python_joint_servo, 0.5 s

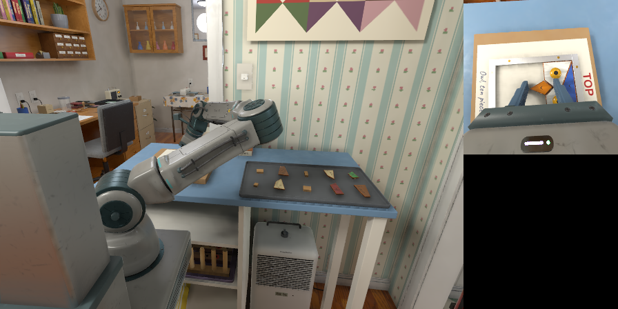R joints 71 67 90 112 135 -59 -56, 522 -11 42, 8 51 -86, 100 -7 6, 51. Torso joints 430. Base. Camera -405 -286 421, 93 6 -36, 7 -100 0
arm.servo_j([1.234, 1.165, 1.570, 1.947, 2.356, -1.038, -0.969])
arm.gripper.move(0.051)
torso.move(0.430)
base.move(0.000, 0.000, 0.000)

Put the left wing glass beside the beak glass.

arm.servo_j([1.332, 1.114, 1.612, 1.974, 2.387, -1.014, -0.886])
